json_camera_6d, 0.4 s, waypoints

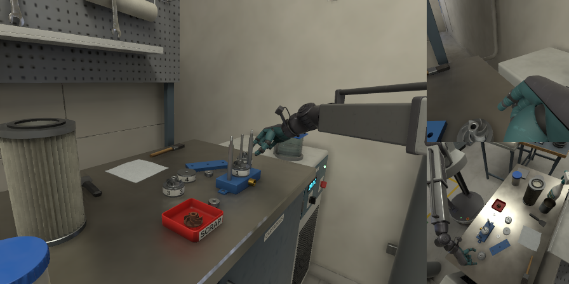R 154 26 918, -67 73 14, -9 -26 96, 40, tips 15 7 122, 15 88 122, 6 36 86, -9 31 79, -18 32 71. Base. Camera 319, 4 -96 -26
{"arm": {"position": [0.154, 0.026, 0.918], "rotation": [-0.734, -0.634, -0.243, -0.090, -0.263, 0.961], "gripper": 0.040, "thumb": [0.015, 0.007, 0.122], "index": [0.015, 0.088, 0.122], "middle": [0.006, 0.036, 0.086], "ring": [-0.009, 0.031, 0.079], "little": [-0.018, 0.032, 0.071]}, "base": [0.000, 0.000, 0.000]}

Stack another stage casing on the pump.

{"arm": {"position": [0.125, 0.058, 0.923], "rotation": [-0.734, -0.635, -0.242, -0.089, -0.263, 0.961], "gripper": 0.040, "thumb": [0.015, 0.006, 0.122], "index": [0.015, 0.088, 0.122], "middle": [0.006, 0.036, 0.087], "ring": [-0.009, 0.032, 0.077], "little": [-0.018, 0.032, 0.071]}, "base": [0.000, 0.000, 0.000]}
